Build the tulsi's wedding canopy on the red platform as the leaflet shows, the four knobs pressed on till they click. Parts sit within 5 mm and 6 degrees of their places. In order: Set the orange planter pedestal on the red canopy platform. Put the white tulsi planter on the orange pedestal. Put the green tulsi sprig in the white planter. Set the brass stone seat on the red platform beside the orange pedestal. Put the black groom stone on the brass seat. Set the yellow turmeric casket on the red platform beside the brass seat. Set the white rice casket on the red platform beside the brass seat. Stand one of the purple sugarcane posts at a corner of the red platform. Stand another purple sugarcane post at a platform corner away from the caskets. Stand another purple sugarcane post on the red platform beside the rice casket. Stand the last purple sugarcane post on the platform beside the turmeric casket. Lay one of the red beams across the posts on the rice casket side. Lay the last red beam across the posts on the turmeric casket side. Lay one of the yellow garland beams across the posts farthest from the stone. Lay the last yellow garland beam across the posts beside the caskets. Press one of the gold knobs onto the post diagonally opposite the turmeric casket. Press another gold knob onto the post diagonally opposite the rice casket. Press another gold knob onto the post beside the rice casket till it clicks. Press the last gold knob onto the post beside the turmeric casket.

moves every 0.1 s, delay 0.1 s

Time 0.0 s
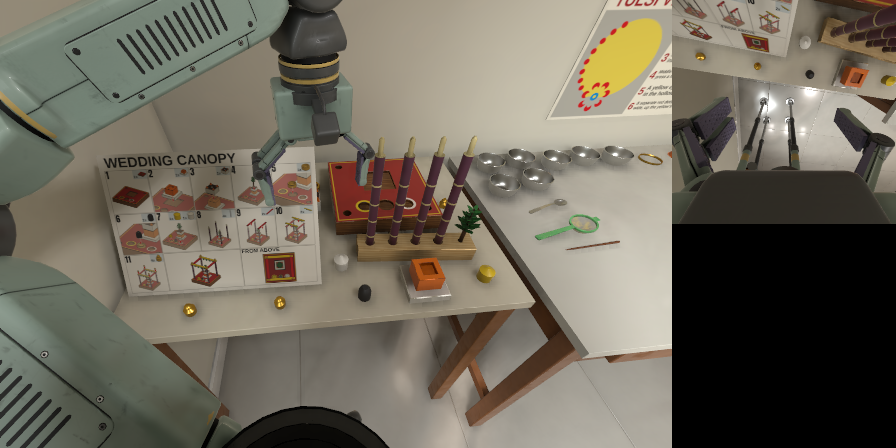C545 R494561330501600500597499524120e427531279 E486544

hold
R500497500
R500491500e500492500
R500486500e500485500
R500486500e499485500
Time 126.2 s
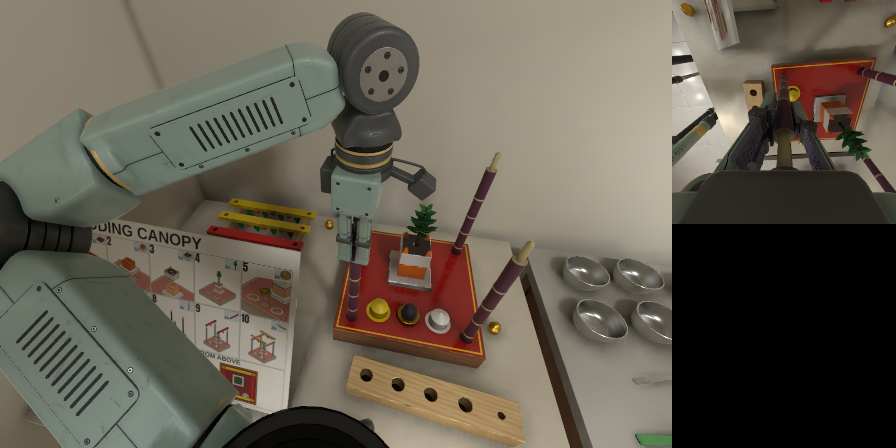C545 R509578319500600500528500596018e427544291 E486544

R500505500
R500505500
R500506500
R500506500
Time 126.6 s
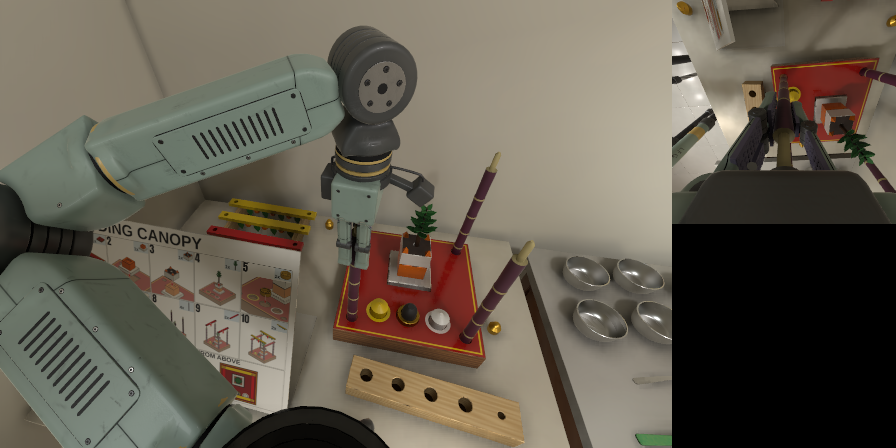C545 R509581319500600500528500596018e426545291 E486544

R500505500
R500503500
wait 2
R500501500
R500500500500501500518
hold
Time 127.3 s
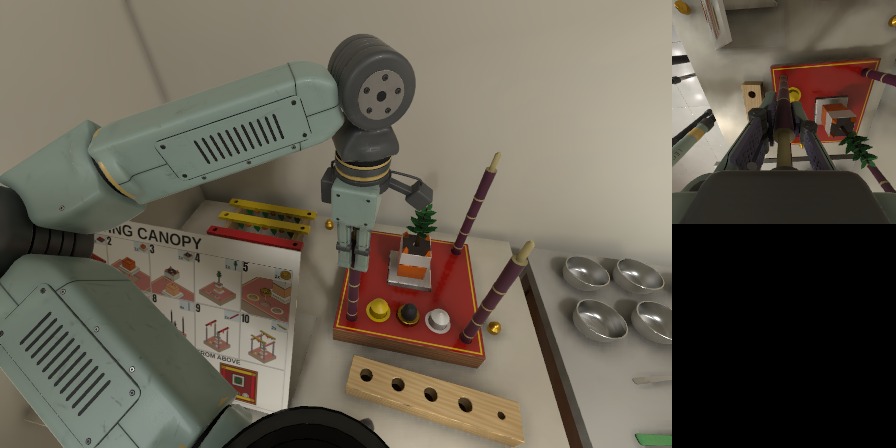C545 R509582319500600500528500596018e426546291 E486544

R500500500500500500500
hold
hold
hold
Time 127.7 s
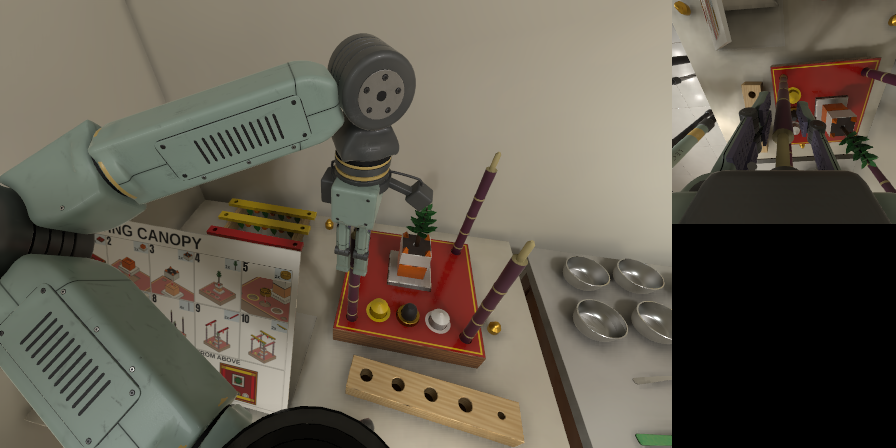C545 R509582319500600500528500596037e426546291 E486544

R499498500
R498491500
R494483500
R486476502e496489487
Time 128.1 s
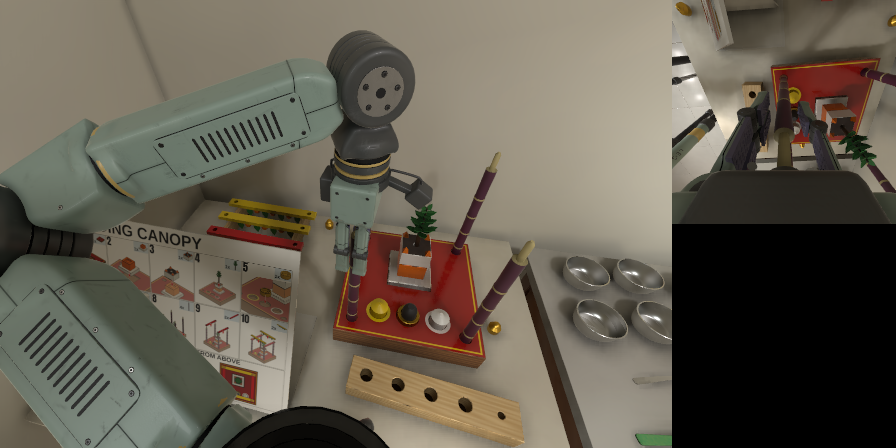C545 R508580319500600500528500596037e426545291 E486544

R477472505500500500506e494482476
R467470514e492487476
R459472524e493488476
R457488537500499500500e494494483
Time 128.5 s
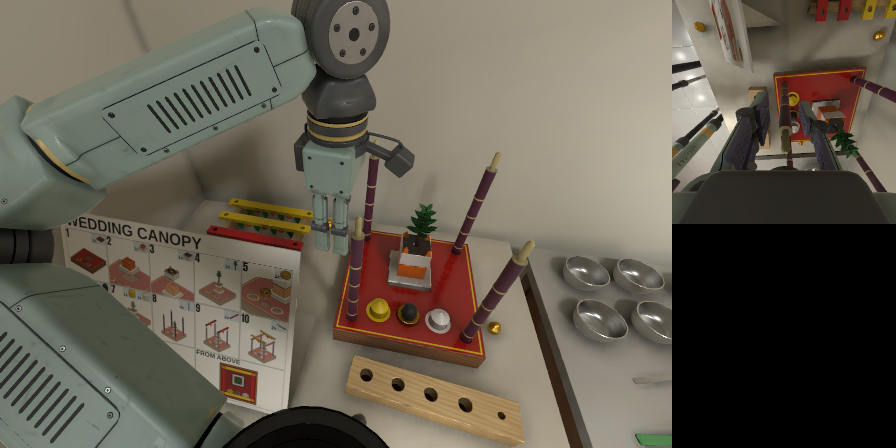C545 R499569321500600500529500596042e424540283 E486544

R457506544e495503493
R461527544500499501500e494511499
R464540540500499501500e494509496
R467550533501498501500e492516496
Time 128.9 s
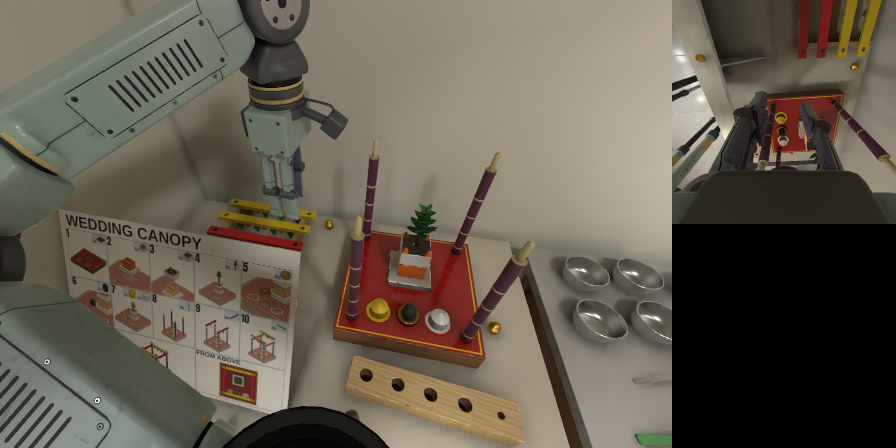C545 R482570338501600499527500596043e421541279 E486544

R469555528
R471558523501499500500
R474556519501499500500
R479549514
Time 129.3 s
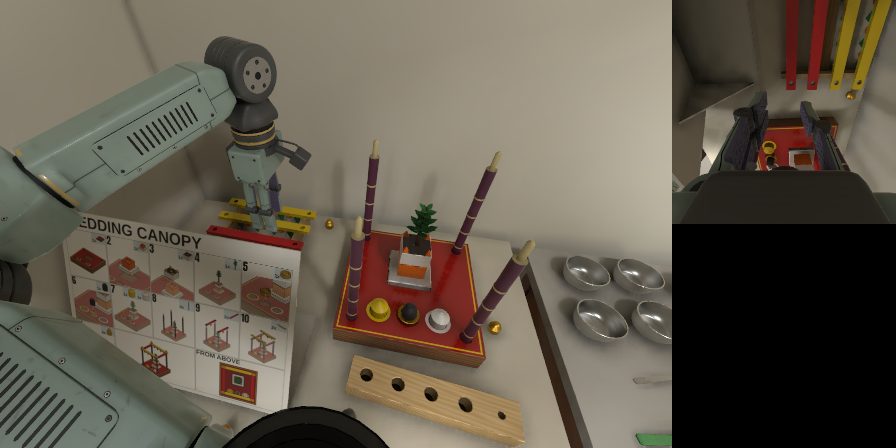C545 R469591349501600499525501597043e418550278 E486544

R483540510501499501500
R487529507
R492520504
R496511502
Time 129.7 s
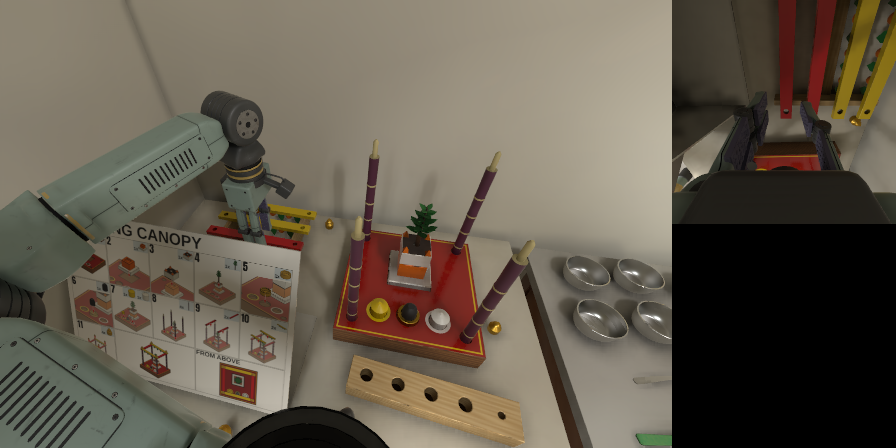C545 R461608354500600500524500597043e415559277 E486544

R498505501
hold
hold
hold
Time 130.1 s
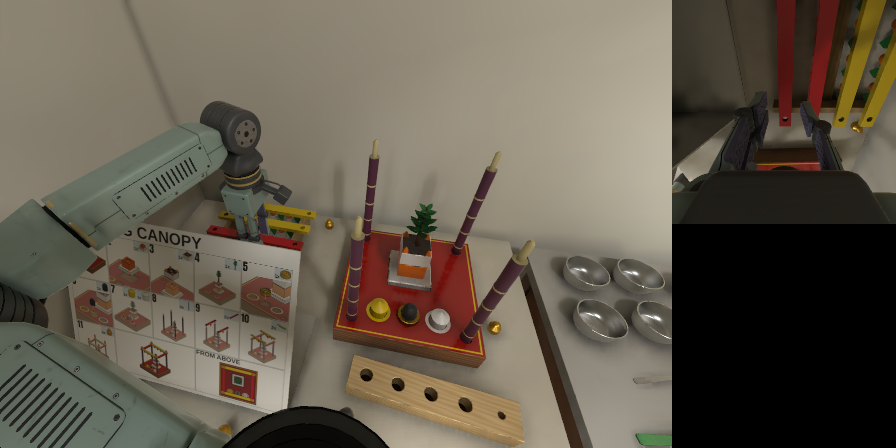C545 R460611355500600500524500597043e415560277 E486544

R496499503500500500494
R492499505
R492500504
R496502502
hold
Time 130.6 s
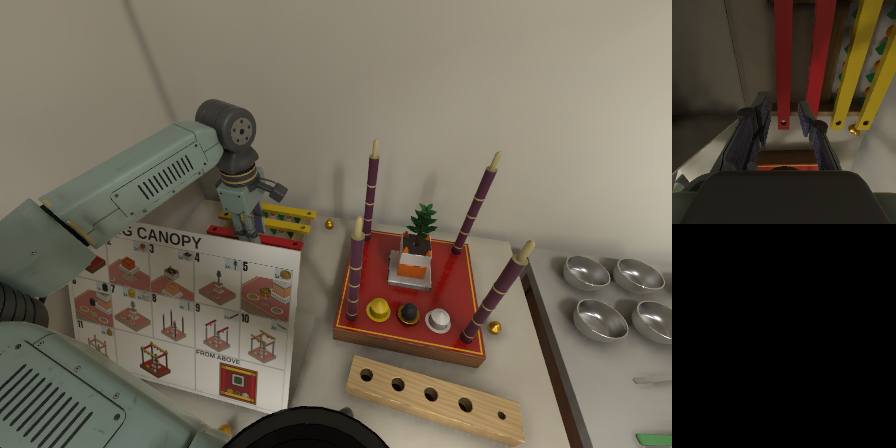C545 R457611356500600500524500597037e415560277 E486544

hold
hold
Re501491499
Re503477496
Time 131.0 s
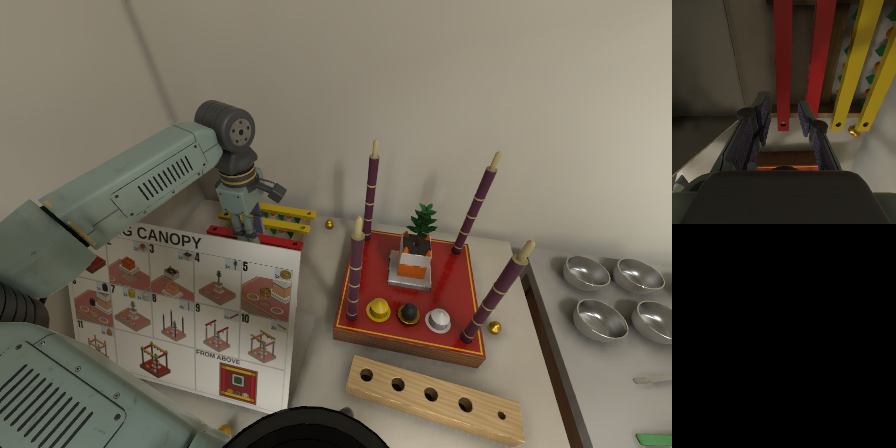C545 R457611356500600500524500597037e415560277 E486544

Re506466495
Re508464494
Re510464495
Re512465496
